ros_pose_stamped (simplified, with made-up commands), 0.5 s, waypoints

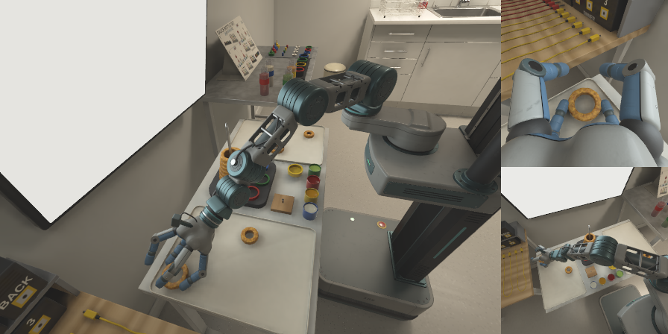R 661 548 59, 48 74 -47, 41 -66 -62, 89, tips 0 -49 157, 48 0 157, 0 60 157, -59 0 157. Base. Camera 351 716 632, 25 -69 -67, -96 -29 -6
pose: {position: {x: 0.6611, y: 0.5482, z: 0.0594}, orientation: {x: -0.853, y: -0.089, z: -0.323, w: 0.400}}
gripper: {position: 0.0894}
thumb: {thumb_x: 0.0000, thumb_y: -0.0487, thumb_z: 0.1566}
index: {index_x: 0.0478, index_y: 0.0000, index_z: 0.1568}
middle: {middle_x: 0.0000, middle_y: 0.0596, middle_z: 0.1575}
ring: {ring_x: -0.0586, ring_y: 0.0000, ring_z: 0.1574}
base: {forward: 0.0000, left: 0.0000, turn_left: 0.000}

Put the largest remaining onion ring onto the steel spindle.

pose: {position: {x: 0.6522, y: 0.4403, z: 0.1813}, orientation: {x: -0.852, y: -0.089, z: -0.324, w: 0.401}}
gripper: {position: 0.0747}
thumb: {thumb_x: 0.0000, thumb_y: -0.0485, thumb_z: 0.1565}
index: {index_x: 0.0481, index_y: 0.0000, index_z: 0.1566}
middle: {middle_x: 0.0000, middle_y: 0.0502, middle_z: 0.1567}
ring: {ring_x: -0.0493, ring_y: 0.0000, ring_z: 0.1565}
base: {forward: 0.0001, left: 0.0000, turn_left: 0.000}
